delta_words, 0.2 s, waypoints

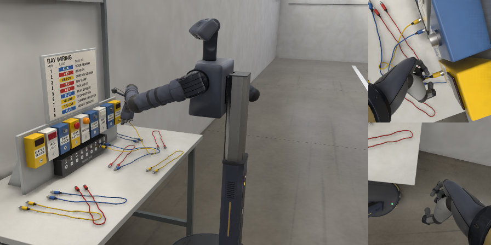R 206 594 2407, 28 84 -46, -62 53 58, 22, tips 17 20 107, 17 71 108, 6 43 74, -10 40 67, -22 39 60. L -354 643 2184, -11 65 75, 19 -73 66, 10, tips 17 -29 106, 18 -65 107, 7 -43 70, -10 -41 61, -22 -40 55. Base. Camera 803, 1 29 96, 100 -2 0

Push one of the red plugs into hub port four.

R right 10 cw 1 tipright 1 close 10t501509499i501495500m500500500r500500500l500500500 L right 13 up 13 near 37 tipnear 1 cw 5 close 1t500500500i499500500m500500502r500500502l501500502 B500500500
